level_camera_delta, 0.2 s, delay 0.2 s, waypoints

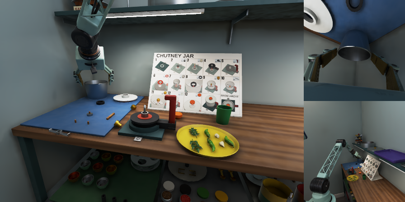R -325 167 874, -20 70 69, -96 0 -28, 143. Camera 266, 0 30 95, 100 -1 0

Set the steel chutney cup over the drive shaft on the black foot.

R500501500500500500478
